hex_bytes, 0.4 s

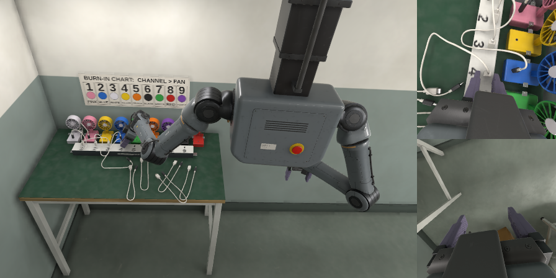R 527 1072 1034, 0 100 0, 100 0 -4, 94. L -399 1072 1240, -53 85 -1, -2 0 100, 29. Base. Camera 1133, 4 63 77, 100 -7 0

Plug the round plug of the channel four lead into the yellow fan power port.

8008008008008008000008178027B2800800800C75800800800
